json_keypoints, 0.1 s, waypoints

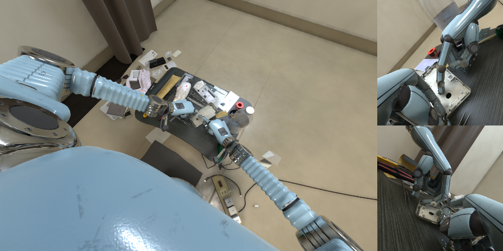R 534 64 272, 4 24 -97, 60 77 21, 0, tips 34 119 86, 31 166 127, 6 63 69, -9 58 62, -21 58 56. L 531 180 290, -5 4 -100, -80 59 7, 0, tips 17 -75 126, 16 -105 128, 7 -69 81, -9 -63 72, -21 -61 63. Camera 276 29 925, 31 19 -93, 52 -86 0
{"right": {"points": [529.3, 35.7, 388.6, 527.9, 56.5, 270.0, 539.9, 71.9, 274.2], "thumb": [34.2, 119.3, 85.6], "index": [31.2, 166.2, 127.1], "middle": [5.9, 62.7, 68.7], "ring": [-9.2, 58.0, 62.3], "little": [-21.1, 57.8, 56.4]}, "left": {"points": [537.4, 175.3, 409.7, 522.9, 186.3, 290.6, 539.0, 174.5, 289.3], "thumb": [17.5, -74.9, 126.1], "index": [16.2, -104.9, 127.8], "middle": [6.7, -68.8, 81.1], "ring": [-9.3, -63.0, 71.8], "little": [-20.6, -60.6, 63.0]}}

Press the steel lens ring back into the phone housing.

{"right": {"points": [530.5, 35.5, 374.0, 525.2, 49.3, 254.5, 537.4, 64.8, 257.4], "thumb": [34.0, 119.1, 86.2], "index": [27.8, 147.8, 136.6], "middle": [5.9, 62.7, 68.5], "ring": [-9.6, 57.9, 63.2], "little": [-20.4, 57.9, 56.0]}, "left": {"points": [535.0, 173.3, 407.6, 519.4, 184.5, 288.7, 535.7, 172.2, 287.1], "thumb": [16.0, -74.9, 125.9], "index": [16.2, -100.5, 127.2], "middle": [6.6, -68.7, 82.0], "ring": [-9.9, -63.2, 71.9], "little": [-19.8, -60.6, 63.0]}}
